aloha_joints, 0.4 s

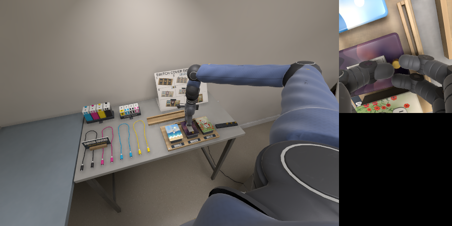R joints 72 71 -85 109 -80 -9 164, 626 -514 921, 0 1 -100, 80 -60 0, 1, tips 0 -14 159, 15 14 161, -15 5 157. Torso joints 818. Base. Head -32 43. Camera 125 -53 1638, 62 -38 -69, -53 -85 0
[1.261, 1.237, -1.487, 1.895, -1.398, -0.162, 2.860, 0.00, 0.000, -0.014, 0.159, 0.015, 0.014, 0.161, -0.015, 0.005, 0.157, 0.818, 0.000, 0.000, 0.000, -0.557, 0.750]

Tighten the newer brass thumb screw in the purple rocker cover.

[1.261, 1.234, -1.487, 1.888, -1.397, -0.162, 2.655, 0.02, 0.000, -0.016, 0.159, 0.015, 0.016, 0.161, -0.015, 0.007, 0.157, 0.818, 0.000, 0.000, 0.000, -0.557, 0.750]
